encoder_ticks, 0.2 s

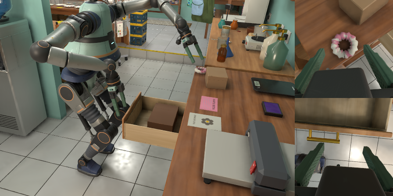R joints -19 85 -8 129 -122 61 -135, 330 -357 110, 25 1 -97, 1 -100 -1, 80. L joints 108 20 -124 76 96 -32 29, 648 62 268, 55 -32 -77, -50 -87 0, 80. Torso joints 286. Camera 700 -1313 746, -21 85 -49, 96 26 4
1833,3010,1953,3513,657,2747,516,80,3281,2276,635,2913,3136,1690,2382,80,286

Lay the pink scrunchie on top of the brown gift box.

1836,3008,1952,3512,658,2749,514,80,3263,2263,637,2891,3134,1694,2377,80,286
